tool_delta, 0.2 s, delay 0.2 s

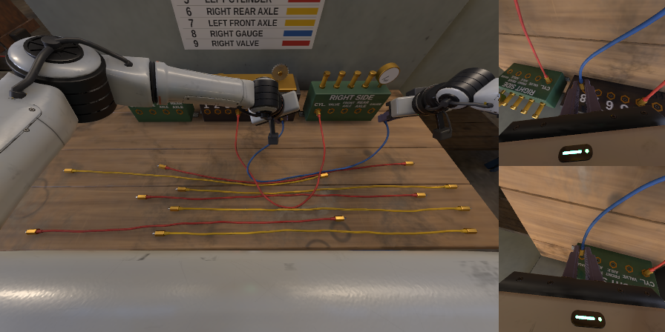R 473 428 473, 15 81 57, -99 16 2, 14. L 112 429 471, 32 75 58, -92 40 -2, 14. Base. Head 0 57. Camera 518, 0 84 54, 100 0 0

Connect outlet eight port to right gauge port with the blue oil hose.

R487506538498500497486 L486508538502500500486 E500500
